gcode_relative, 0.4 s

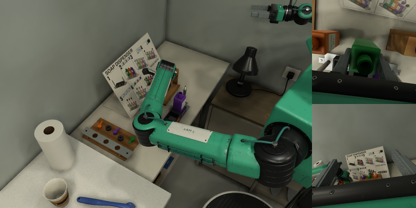R 499 -387 531, 89 46 -7, 43 -87 -22, 110. L 691 44 154, 21 5 -98, 23 -97 0, 50. Base. Camera 50 748 1136, 46 -50 -74, -73 -68 1

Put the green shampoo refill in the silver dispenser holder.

T2 G91 G1 X-40.4 Y13.5 Z21.8 A0.3 B0.2 C-36.2 S39.9
